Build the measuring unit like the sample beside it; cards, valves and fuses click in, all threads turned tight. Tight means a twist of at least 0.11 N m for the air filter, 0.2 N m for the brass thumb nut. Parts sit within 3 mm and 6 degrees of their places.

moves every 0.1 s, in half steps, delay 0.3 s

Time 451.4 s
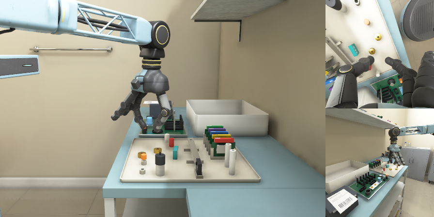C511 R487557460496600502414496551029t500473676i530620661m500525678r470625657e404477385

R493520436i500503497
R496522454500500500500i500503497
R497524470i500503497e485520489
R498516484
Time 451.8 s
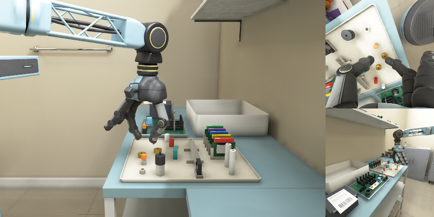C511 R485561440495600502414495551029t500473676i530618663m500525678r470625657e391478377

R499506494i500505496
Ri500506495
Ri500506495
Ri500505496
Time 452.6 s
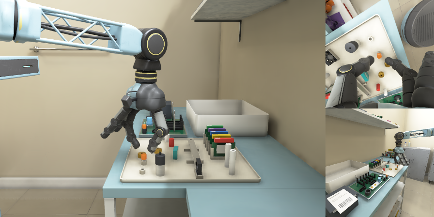C511 R484564435495600502414495551029t500473676i530621660m500525678r470625657e389480376

Ri500505496
R500504500
R500520500i500502498
R500538502
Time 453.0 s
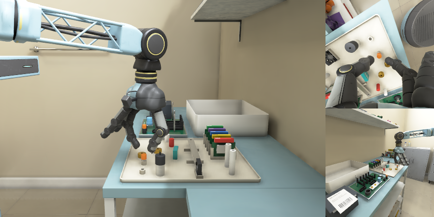C511 R484564435495600502414495551029t500473676i530622659m500525678r470625657e389480376

R500538502
R500524500
R500510500
R500504500
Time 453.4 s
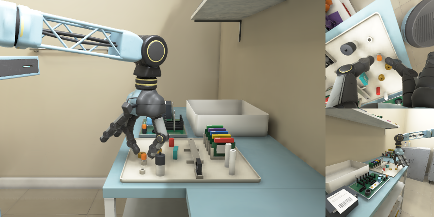C511 R484570436495600503414494551029t500473676i530624657m500525678r470625657e389482376

hold
hold
Rt500502500m500498500
Rt500505500m500495500
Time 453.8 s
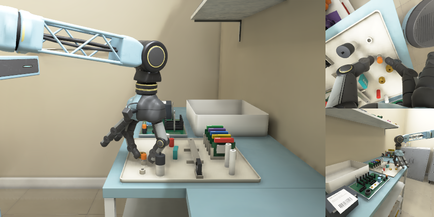C511 R484572436495600502414495551029t500473676i530624657m500525678r470625657e389484377

Rt500505500m500495500
Rt500505500m500495500
Rt500505500m500495500
Rt500505500m500495500
Rt500505500m500495500
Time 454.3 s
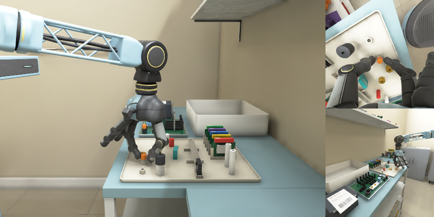C511 R484572436495600502414495551021t500477676i530624657m500521678r470625657e389484376

Rt500501500m500499500
Rt500505498i500498502m500491496r500497502
Rt500510496i500493506m500484493r500493506
R500498500t500513494m500479490r500493506
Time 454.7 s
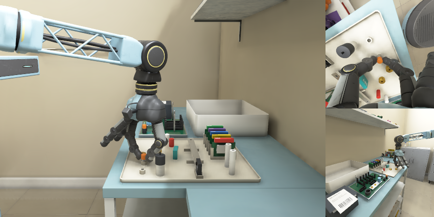C511 R484572436495600502414495551013t500481676i530624657m500517679r470625657e389484376

R500484500i500492506m500480491r500492506
R498466502t500513495i500492506r500492506e495488497
R499458515i500492506r500492506
R499458531i500492505r500492505
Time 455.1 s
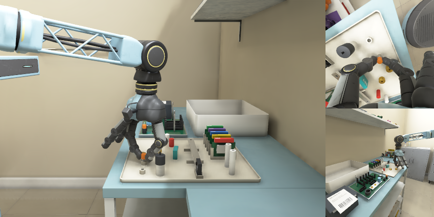C511 R484572436495600502414495551010t500482675i530618663m500515677r470618662e389484376

R498460556i500492505r500492505
R496464579i500493504r500492505e533484517
R496472597i500493504r500492505e547490526
R496480606e554494531
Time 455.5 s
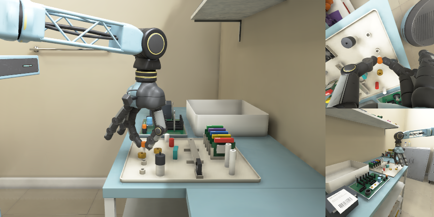C511 R484563440496600502414495551010t500482675i530608670m500515677r470608670e390480377

R494484610i500495502r500497501e558494538
R493490612e558498540
R495494612i500496501r500499500e562502545
R495496612i500496502r500497501e563506549
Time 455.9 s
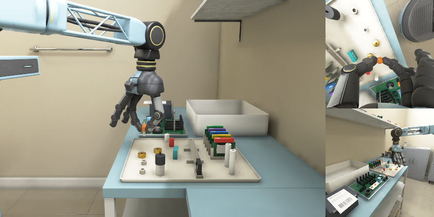C511 R483557461496600502414495551010t500482675i530601674m500515677r470600675e399477382

R495500610e564504553
R495502610e562504557
R494506606e559506558
R494510600e554510557
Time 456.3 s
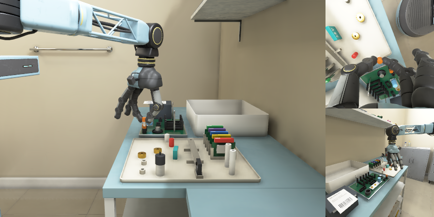C511 R482556485495600502414495551010t500482675i530595676m500515677r470597675e413477392

R495516585e547512555
R498520570e537518545
R499526548
R498530527
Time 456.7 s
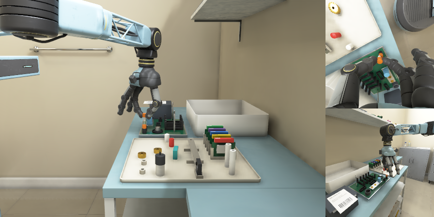C511 R481558508495600502414495551010t500482675i530594677m500515677r470596676e426478405

R499520513
hold
hold
hold
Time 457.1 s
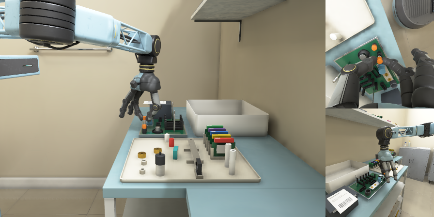C511 R481564517495600502414495551010t500482675i530594677m500515677r470596676e433482413

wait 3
R498502498
R498506498498500500500
R500508500
R502510500
R500518500
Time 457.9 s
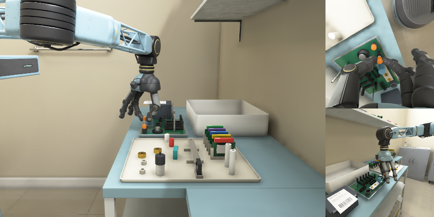C511 R481564517495600502414495551010t500482675i530594677m500515677r470596676e433482413

R498524500
R500520500
R500512500
hold
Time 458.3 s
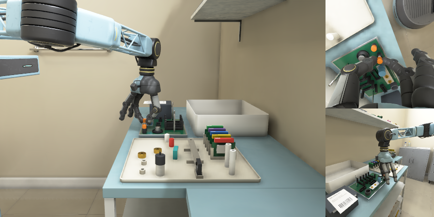C511 R481566517495600502414495551010t500482675i530594677m500515677r470596676e433483413

hold
R500514500t500520491i500503498m500469485r500501499e497516497
R500520500t500529485m500457474
R500524500t500529484i500501499m500456473r500501500
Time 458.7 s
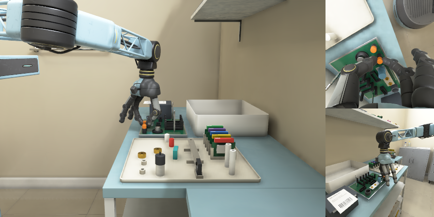C511 R481568517495600502414495551010t500482675i530594677m500515677r470596676e433484414

R500522500r500499501
R500522500i500499501
R498520500500500500500i500499501r500498501
R498510498
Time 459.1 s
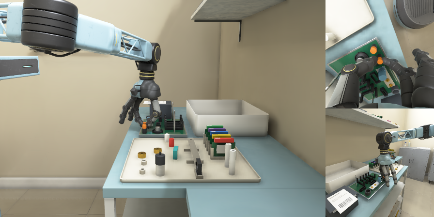C511 R481570517496600502414495551008t500484674i530596675m500515677r470597675e433485414

R498502498
R498498498
R498494498
hold
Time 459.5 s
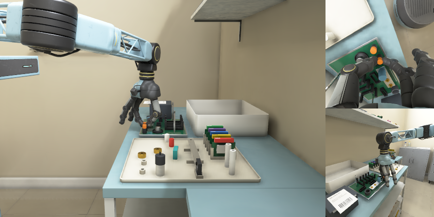C511 R481570517496600502414495551008t500484674i530595676m500515677r470595676e433485414

hold
R500496500500498500500t500522490m500465482
R500498500500496500500t500508497m500487495
R500500500t500499500m500499500
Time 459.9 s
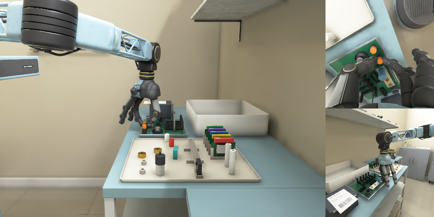C511 R481570517495600502414495551008t500483674i530595676m500515677r470595676e433485414

Rm500500499
Rt500500499m500500499
Rt500500499m500500499
R500498500500502500500t500498500m500502500
